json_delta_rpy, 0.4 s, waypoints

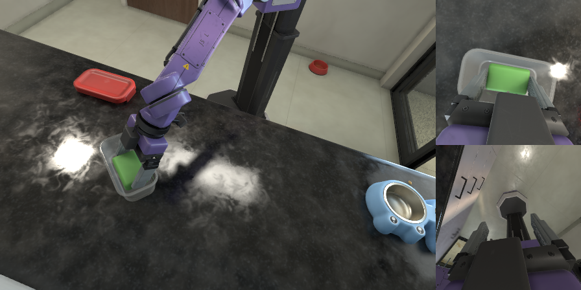R 359 17 1152, 0 0 -100, 0 -100 0, 94. L 700 539 883, 47 6 -88, 11 -99 -1, 88. Camera 705 856 1404, -35 -47 -81, -89 44 13

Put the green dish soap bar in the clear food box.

{"right": {"position": {"x": -0.8, "y": 0.1, "z": 0.4}, "rotation": {"roll": 0.0, "pitch": -0.1, "yaw": 0.0}}, "left": {"position": {"x": -26.6, "y": -13.0, "z": -0.1}, "rotation": {"roll": 0.1, "pitch": 0.0, "yaw": -15.4}, "grip": 0.82}}
